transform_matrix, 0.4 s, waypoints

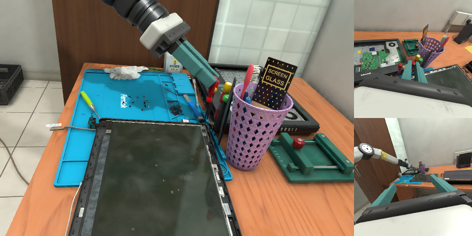R 562 -24 256, 30 95 -7, 95 -30 1, 110. L 800 687 125, 79 26 -55, 32 -95 0, 11. Camera 1042 242 343, -48 69 -54, 77 62 12
right matrix: 0.017 0.953 0.303 0.562 0.070 -0.304 0.950 -0.024 0.997 0.005 -0.072 0.256; gripper: 0.110
left matrix: 0.521 0.316 0.793 0.800 0.174 -0.949 0.264 0.687 0.836 0.000 -0.549 0.125; gripper: 0.011

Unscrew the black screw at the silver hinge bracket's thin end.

right matrix: 0.016 0.953 0.304 0.562 0.069 -0.304 0.950 -0.024 0.997 0.006 -0.071 0.256
left matrix: 0.548 0.145 0.824 0.799 0.079 -0.989 0.121 0.686 0.832 -0.001 -0.554 0.123; gripper: 0.000
